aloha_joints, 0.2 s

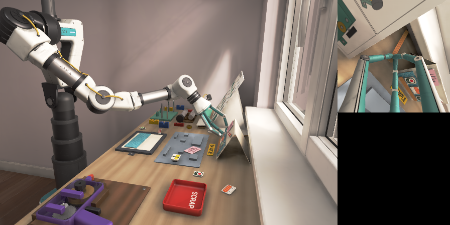R joints 43 -16 -54 59 -9 -67 113, 739 199 22, 67 8 -74, 48 -81 34, 0, tips 0 -9 198, 1 0 196, -3 8 198. Torso joints 332. Base. Camera 871 -794 395, -36 89 -27, 93 38 -1
[0.744, -0.274, -0.949, 1.033, -0.157, -1.168, 1.964, 0.00, 0.000, -0.009, 0.198, 0.001, 0.000, 0.196, -0.003, 0.008, 0.198, 0.332, 0.000, 0.000, 0.000]

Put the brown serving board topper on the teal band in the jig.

[0.767, -0.263, -0.955, 1.092, -0.125, -1.230, 1.952, 0.00, 0.000, -0.007, 0.197, 0.004, 0.002, 0.197, -0.003, 0.002, 0.197, 0.333, 0.000, 0.000, 0.000]
